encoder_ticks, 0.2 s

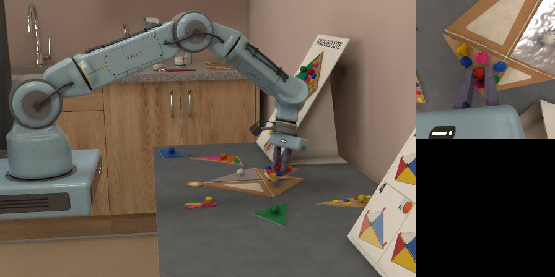R joints -13 63 -3 66 -26 77 -43, 660 99 814, -22 -16 -96, -57 82 -1, 19. Torso joints 515. Camera 329 -1314 1234, 10 97 -23, 99 -11 -1
1902,2770,2016,2797,1749,2926,1562,19,515

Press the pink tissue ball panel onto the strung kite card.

1901,2769,2015,2797,1750,2925,1564,0,515
